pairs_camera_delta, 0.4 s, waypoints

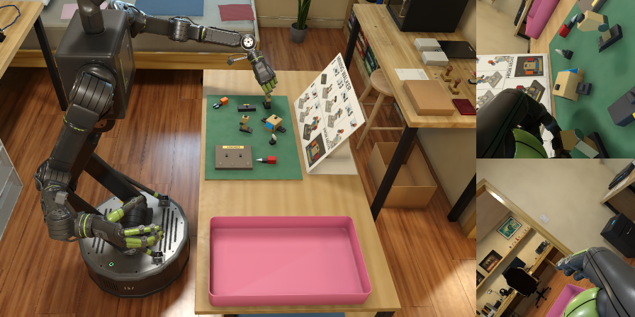R -225 139 1059, 85 -38 37, 53 56 -64, 96, tips 15 -12 123, 21 106 124, 4 106 125, -13 107 122, -28 104 102. L 128 -275 1789, 37 67 65, -23 -61 76, 9, tips 16 -29 123, 17 -64 124, 6 -44 67, -10 -40 60, -21 -40 54. Base. Camera 1963, 4 -70 -72

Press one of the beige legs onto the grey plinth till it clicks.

R: position x=+0 y=+0 z=+0 | L: position x=+0 y=-1 z=-1 rotation rx=+0.1 ry=+0.0 rz=+0.1 grip=-9 thumb thumb_x=+3 thumb_y=-28 thumb_z=-11 index index_x=+3 index_y=+27 index_z=-12 middle middle_x=+0 middle_y=-1 middle_z=-4 ring ring_x=+0 ring_y=-1 ring_z=-3 little little_x=+0 little_y=-1 little_z=-2
